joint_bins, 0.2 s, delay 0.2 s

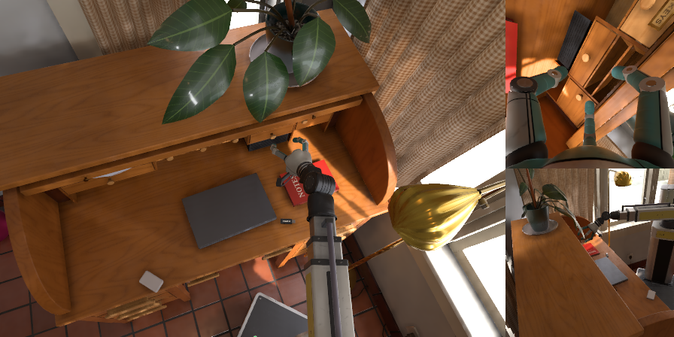R joints 65 40 40 27 -39 -33, 409 -617 210, 58 -58 -57, 40 -40 82, 74, tips 0 -45 147, 39 23 147, -39 22 147. Torso joints 641. Camera 327 -16 1254, 13 -41 -90, -90 -43 6

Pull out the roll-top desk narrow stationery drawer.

128 128 128 128 128 128 133 128 128 128 128 128 128 128 128 128 112
